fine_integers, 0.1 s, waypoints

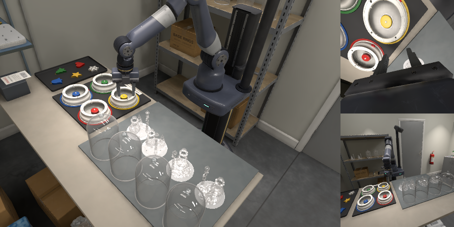R 507 -143 116, 0 -1 -100, -81 58 -1, 52. Base. Camera 1031 569 763, -58 -49 -65, -69 72 8
50750,-14313,11642,14316,-27905,147,5250,0,0,0

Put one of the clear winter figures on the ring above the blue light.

52763,-10247,12574,20039,-24154,36,5249,-26,27,1
